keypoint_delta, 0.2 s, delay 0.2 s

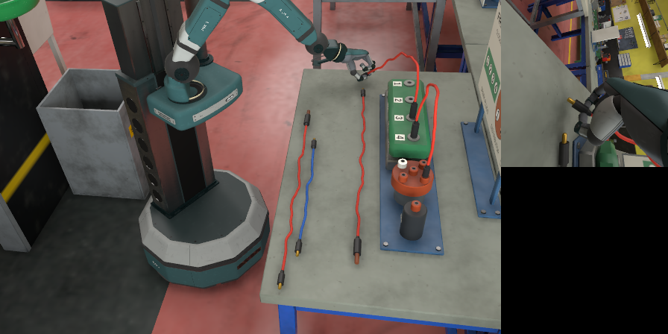R 332 996 1532, 50 78 -38, 76 -19 62, 0, tips 17 35 105, 19 57 107, 7 43 65. Base. Camera 1029, -5 67 74, 100 8 0

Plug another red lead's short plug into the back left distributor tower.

R475439463501491484508489489t503519489i504482488m500501498
